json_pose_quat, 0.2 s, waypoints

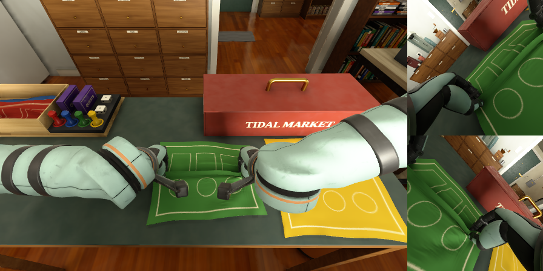R 485 -93 17, 1 0 -100, 100 -1 1, 0, tips 13 41 100, 18 51 105, 3 48 104. L 490 97 15, 1 0 -100, -100 0 -1, 0, tips 13 -36 103, 17 -46 104, 4 -46 104. Base. Head 0 28. Camera 267 1 401, 66 0 -75, 0 -100 0
{"right": {"position": [0.485, -0.093, 0.017], "rotation": [0.002, 0.709, 0.705, 0.003], "gripper": 0.000, "thumb": [0.013, 0.041, 0.100], "index": [0.018, 0.051, 0.105], "middle": [0.003, 0.048, 0.104]}, "left": {"position": [0.490, 0.097, 0.015], "rotation": [0.003, -0.707, 0.707, -0.005], "gripper": 0.000, "thumb": [0.013, -0.036, 0.103], "index": [0.017, -0.046, 0.104], "middle": [0.004, -0.046, 0.104]}, "base": [0.000, 0.000, 0.000], "head": [0.002, 0.488]}

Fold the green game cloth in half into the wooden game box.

{"right": {"position": [0.488, -0.093, 0.041], "rotation": [0.006, 0.705, 0.709, 0.007], "thumb": [0.017, 0.060, 0.089], "index": [0.016, 0.032, 0.096], "middle": [0.004, 0.040, 0.100]}, "left": {"position": [0.492, 0.097, 0.041], "rotation": [0.004, -0.707, 0.707, -0.006], "thumb": [0.017, -0.062, 0.088], "index": [0.016, -0.028, 0.095], "middle": [0.004, -0.038, 0.100]}, "base": [0.000, -0.001, 0.000]}
